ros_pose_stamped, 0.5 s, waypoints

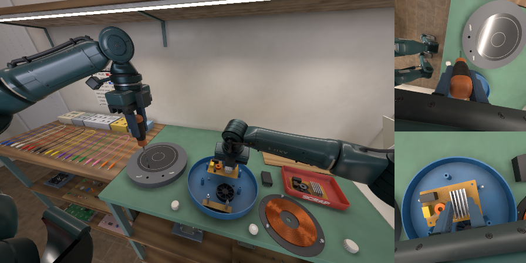R 521 48 91, 34 2 -94, 7 -100 0, 27. L 369 310 285, 0 0 -100, 99 11 0, 29. Base. Camera 114 32 481, 80 30 -51, 35 -94 0
right_pose: {position: {x: 0.5207, y: 0.0484, z: 0.0912}, orientation: {x: -0.984, y: -0.033, z: -0.174, w: 0.006}}
right_gripper: {position: 0.0273}
left_pose: {position: {x: 0.3690, y: 0.3101, z: 0.2854}, orientation: {x: -0.667, y: -0.745, z: 0.000, w: 0.002}}
left_gripper: {position: 0.0288}
base: {forward: 0.0000, left: 0.0000, turn_left: 0.000}

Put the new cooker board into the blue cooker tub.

right_pose: {position: {x: 0.5197, y: 0.0484, z: 0.0573}, orientation: {x: -0.984, y: -0.033, z: -0.174, w: 0.006}}
right_gripper: {position: 0.0000}
left_pose: {position: {x: 0.3689, y: 0.3104, z: 0.2859}, orientation: {x: -0.667, y: -0.745, z: 0.000, w: 0.002}}
left_gripper: {position: 0.0000}
base: {forward: 0.0001, left: 0.0001, turn_left: 0.000}
